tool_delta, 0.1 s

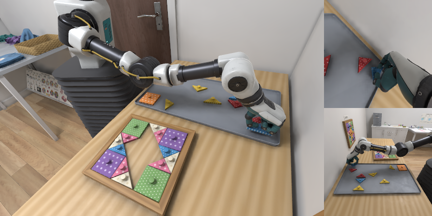R 274 415 337, 0 100 0, 96 0 -29, 4, tips 17 33 106, 18 59 108, 7 44 71, -10 41 63, -21 39 57. Base. Camera 440, -7 65 76, 99 11 0

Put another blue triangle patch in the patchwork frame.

R491486471500500494497t500502499i500497499m500500499r500500499l500500500 B500500500
